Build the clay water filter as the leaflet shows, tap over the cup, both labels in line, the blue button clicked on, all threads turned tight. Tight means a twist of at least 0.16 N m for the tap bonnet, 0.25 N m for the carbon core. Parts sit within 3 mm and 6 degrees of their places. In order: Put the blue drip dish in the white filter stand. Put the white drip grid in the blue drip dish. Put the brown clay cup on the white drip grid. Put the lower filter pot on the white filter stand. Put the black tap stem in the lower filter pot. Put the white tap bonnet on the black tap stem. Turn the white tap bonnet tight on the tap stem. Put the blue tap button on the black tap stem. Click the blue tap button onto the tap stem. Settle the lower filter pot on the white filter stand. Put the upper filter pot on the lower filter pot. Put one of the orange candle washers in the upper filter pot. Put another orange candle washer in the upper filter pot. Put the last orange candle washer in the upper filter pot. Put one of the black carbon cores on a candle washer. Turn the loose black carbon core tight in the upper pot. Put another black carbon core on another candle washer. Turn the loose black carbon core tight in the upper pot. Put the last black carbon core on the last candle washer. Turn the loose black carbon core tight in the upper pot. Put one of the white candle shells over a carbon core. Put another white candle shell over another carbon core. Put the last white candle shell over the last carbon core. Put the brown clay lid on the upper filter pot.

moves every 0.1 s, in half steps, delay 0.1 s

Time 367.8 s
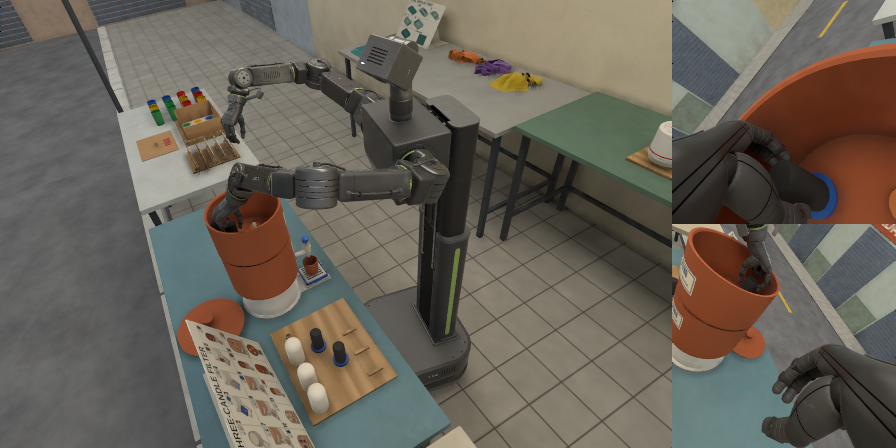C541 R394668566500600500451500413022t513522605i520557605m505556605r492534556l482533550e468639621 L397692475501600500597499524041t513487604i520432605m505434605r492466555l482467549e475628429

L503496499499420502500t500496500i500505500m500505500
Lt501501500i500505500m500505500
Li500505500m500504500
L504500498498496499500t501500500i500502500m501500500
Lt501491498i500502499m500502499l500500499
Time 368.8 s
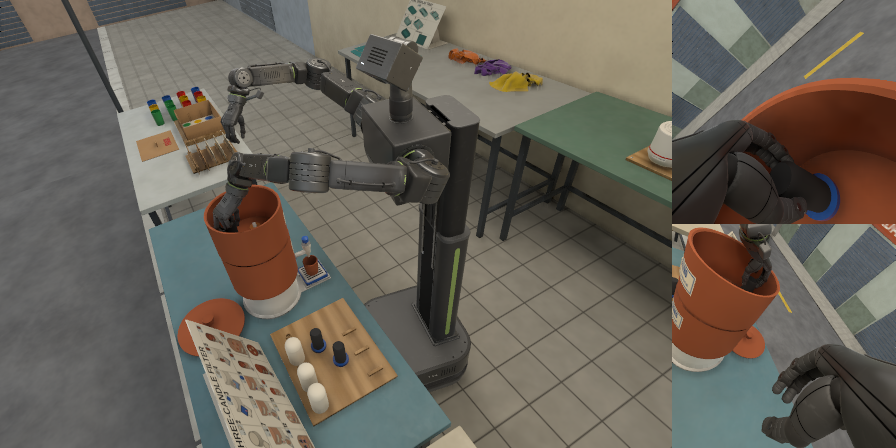C541 R394668566500600500451500413022t513522605i520557605m505556605r492534556l482533550e468639621 L397692475500600500578500562029t512482604i520440605m505440605r492467553l483467548e471627441

L504498498500626500500t501484496m500509497r499500498l500500498
L506498499500638500500t501483496r499500498l500500498e530528406
L506498499503640499500t501481495i499509498m500510497r500500498
L506498499502638501500t501480495r500500498l500499498
L504498498503640502500i499510498r500499498
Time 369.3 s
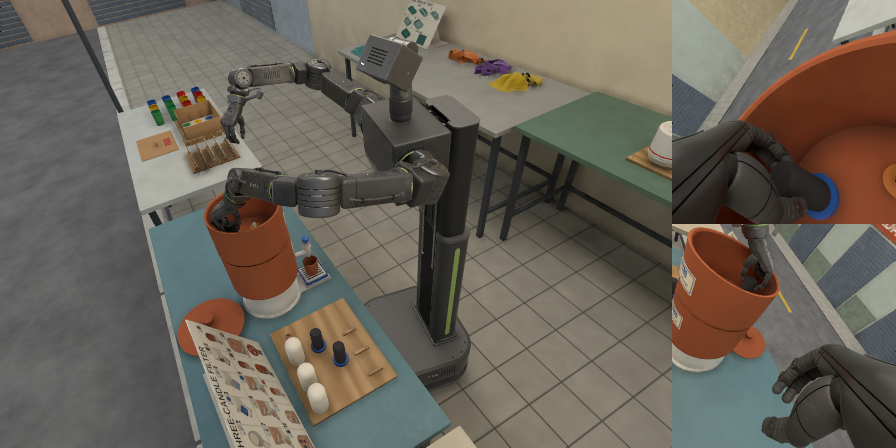C541 R394668566500600500451500413022t513522605i520557605m505556605r492534556l482533550e468639621 L397692475502600499598498479029t512481604i520440605m505440605r492467550l482467545e476630425

L504498498503640502500
L502498497503644499500r500499499l500499499
L502500497502640501500t500484496i499508498m500509497e449570579
L504500498503606502500t499494499i500503499m500503499
L506498499503558502500t499501500i499500500m500499500l500501501
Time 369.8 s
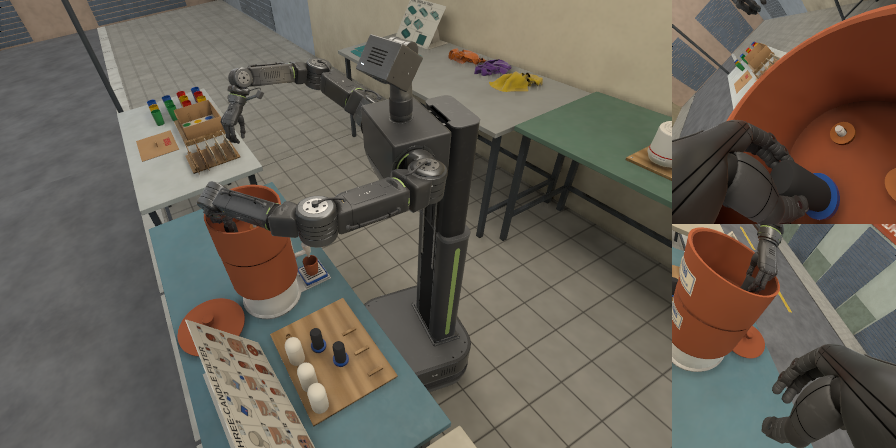C541 R394668567500600500451500413022t513522605i520557605m505556605r492534556l482533550e468639622 L397692475501600499535498406029t514481604i520439605m505440605r492466548l482465543e473649424

L506498499502484501500t499501500i500499500
L504498498500422500500t499501500i500498500m500498500e532472442
L506498499499380502500t499502500i500497500m500497500
L507498500502364501500t500505500i500495500m500495500r500501501
L505498503502360501500i500494500m500495500r500501503l500500502
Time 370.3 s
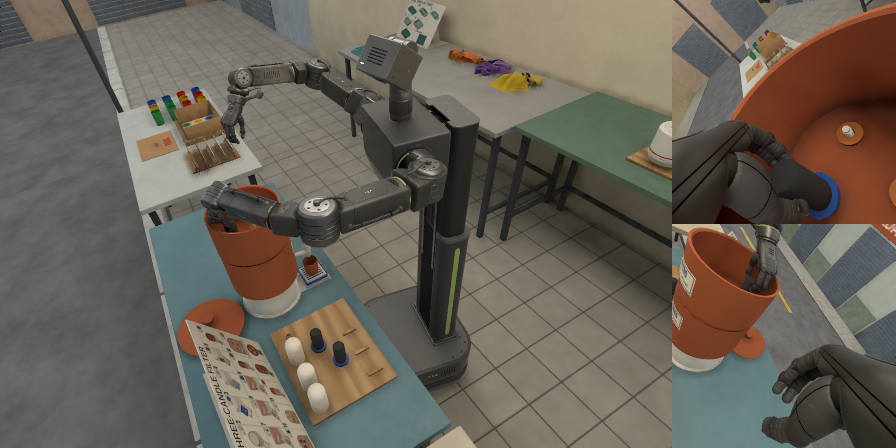C541 R394667566500600500451500413022t513522605i520557605m505556605r492534556l482533550e468639621 L397692475501600499569498428037t512485605i520435605m505436605r492466548l482466544e476643419

L505498503503362502500i500496500m500497500l500500503e508396533
L502498504502362501500i500499500r500500505
L501498498501360503500t500498500i500502500m500502500r500500505l501501504e479442579
L499496497499356502500t500496500i500501500m500501500
L499496497498358503500t501490499i500504500m500504499r500499501l501500501
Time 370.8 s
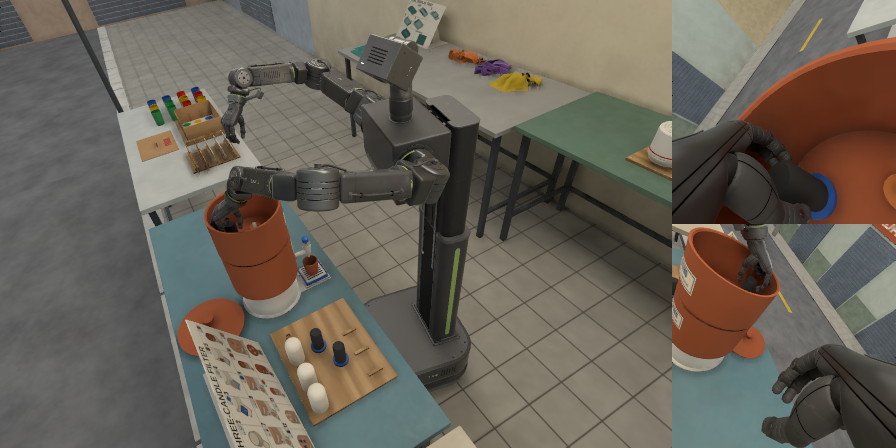C541 R394668567500600500451500413022t513522605i520557605m505556605r492534556l482533550e468639621 L398693475502600501600498509042t513488605i520433605m505434605r492467554l482467549e476628427

L501496498498390503500t500497500m500504500r500499501l500500501
Lt500496500i500505500m500505500
L504498498497508501500t500502500i500505500m500504500
L504500498498572499500t500501500i500505500m500502500
L505500496500618500500i500504500m501500500e529510412
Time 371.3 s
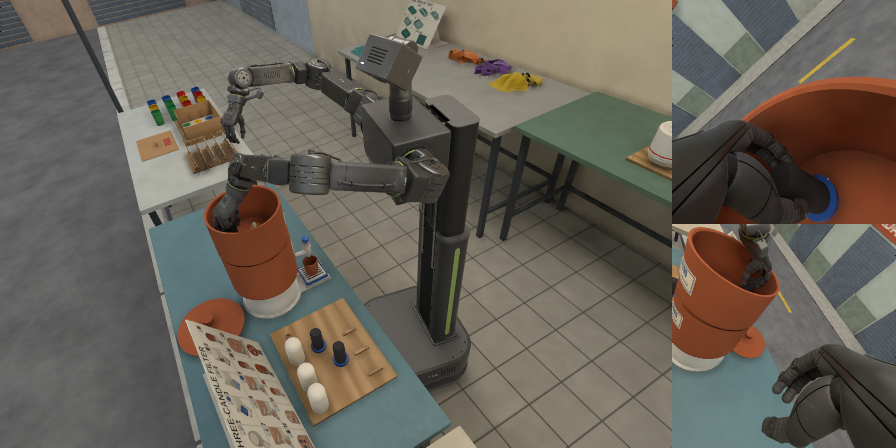C541 R394668567500600500451500413022t513522605i520557605m505556605r492534556l482533550e468639621 L397692475500600500583500556033t512484605i520439605m505438605r492466556l482467550e471627439

L507498497500638500500t501492499i500502500m500503499r500500499l500500499
L507498497502642501500t501484497i499505499m500506498r500500497l500500498
L506498499502640501500t502478494i499509497m499510496l501500498
L504498498502638501500t501481495i499511497m500511497l501500498
L504496498502636501500t500481495i499512497m500512497r500500498l501499498
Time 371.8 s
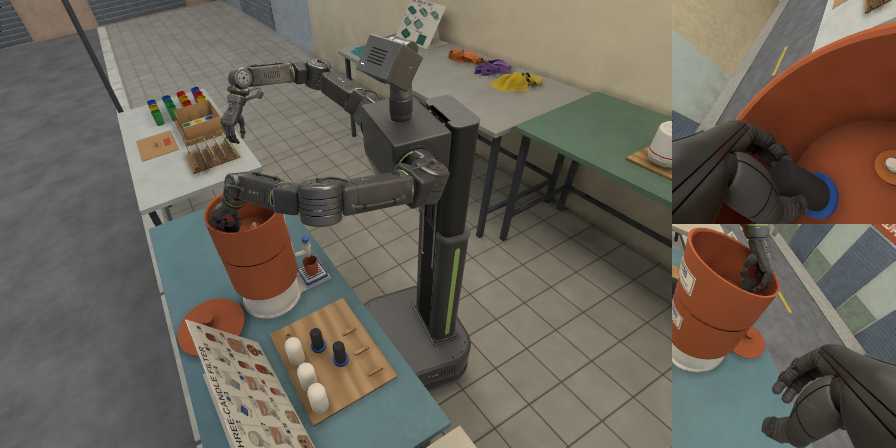C541 R394668566500600500451500413022t513522605i520557605m505556605r492534556l482533550e468639621 L398693475501600499589498454029t513481604i520439605m505439605r492466553l483467548e477637420

L502496497503638502500r500500498
L502496497503640502500m500511497
L504498498503616502500t500491498i500505499m500505498
L506498499503574502500t499500500i500499500m500499500r500500501l500501501
L506498499502506501500t499501500i500499500e499498506
